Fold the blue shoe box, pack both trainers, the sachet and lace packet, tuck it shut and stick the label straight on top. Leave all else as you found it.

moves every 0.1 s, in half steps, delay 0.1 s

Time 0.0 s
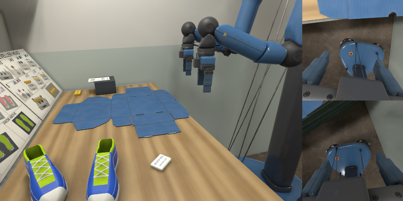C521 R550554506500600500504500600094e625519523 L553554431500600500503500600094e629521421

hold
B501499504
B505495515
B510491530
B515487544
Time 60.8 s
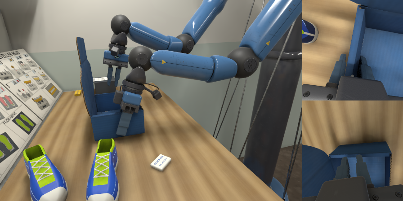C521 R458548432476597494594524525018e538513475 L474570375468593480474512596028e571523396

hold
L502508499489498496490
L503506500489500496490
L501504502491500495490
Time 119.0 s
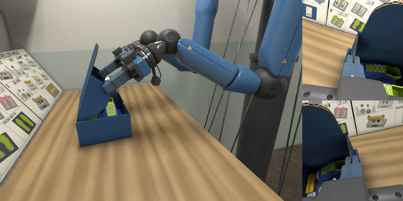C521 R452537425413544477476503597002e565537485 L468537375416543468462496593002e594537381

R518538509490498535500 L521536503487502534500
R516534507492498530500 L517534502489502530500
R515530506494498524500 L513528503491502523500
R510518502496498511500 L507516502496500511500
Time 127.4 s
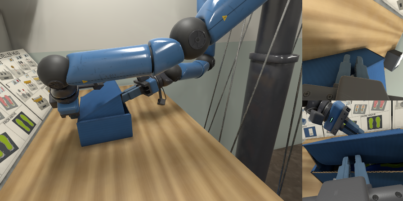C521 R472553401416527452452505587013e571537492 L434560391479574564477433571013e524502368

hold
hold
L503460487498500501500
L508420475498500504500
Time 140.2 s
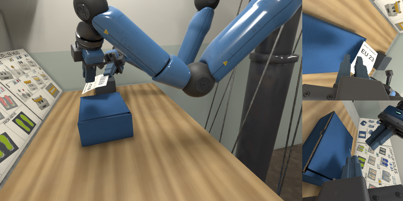C521 R459535418504527404479406473000e529547481 L449531395469582547454443569013e531530374

R525506461482452497500
R511502485493478498500
hold
hold
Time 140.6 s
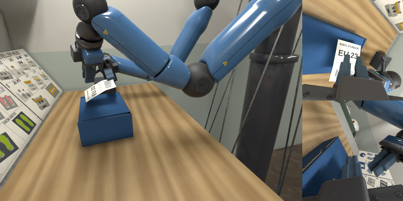C521 R463537411532516406485404478000e522544479 L448531395469582548454443569013e531530374

hold
hold
R499502490
R499504483
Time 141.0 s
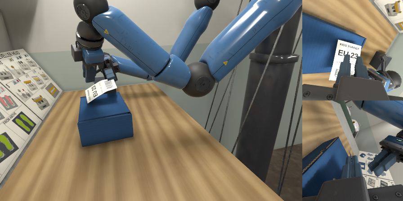C521 R463537411531516406485404478000e522544478 L449531395469582548454443569013e531530374

R499504480
R499504483500502503500 L501502502
R499508490 L499514506
R502516499500500500500 L497528513
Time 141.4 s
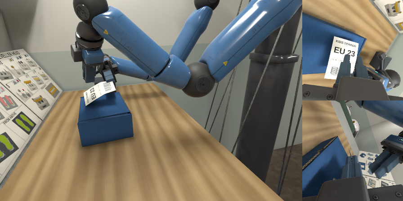C521 R463538407531516406486403478000e522543477 L449532395469582548454443569013e532530375

R504524507500500497500 L497534515
R507528515500500497500 L497534515
R508530516502502496500 L498534517502500499500
R506528513504502492500 L497530515
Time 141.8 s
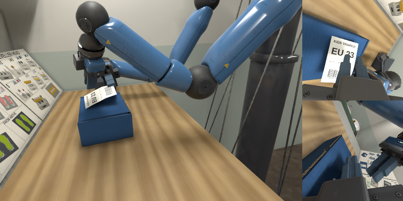C521 R464544409531516406484404478000e525545478 L448540399469582548454443568013e534533377

R505526509502500490500 L499518508
R505524506504500492500
R503514503
hold
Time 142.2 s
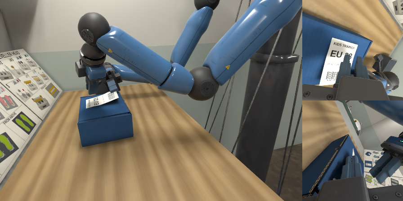C521 R465549411531516406478406476000e526545479 L448543400470582548454443568013e535534377

hold
hold
hold
L492518512
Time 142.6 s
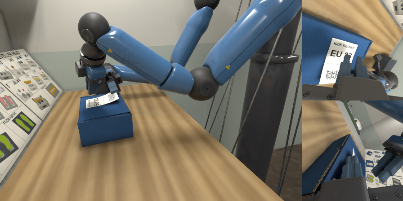C521 R465549411531517406478406476000e525545479 L448543400470582548454443568013e535534377

L485536523
L487536519
L493530511
L498526504
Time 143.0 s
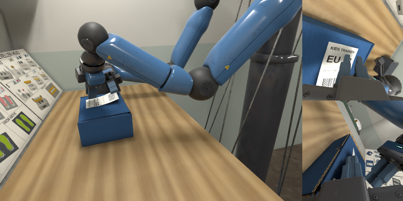C521 R465549411531517406478406476000e525545479 L445550404470582548454443568013e536534379

L500522500
L502514499
R502500499499500498500
L500508500
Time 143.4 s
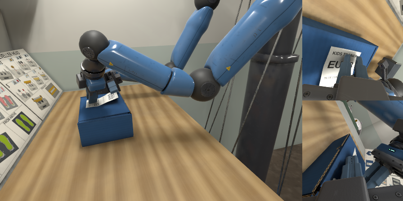C521 R465549411531517406478406476000e525545479 L445553404469582548455443568012e537535379

hold
R500498500500500500513
R500498500500500503500
R498498501
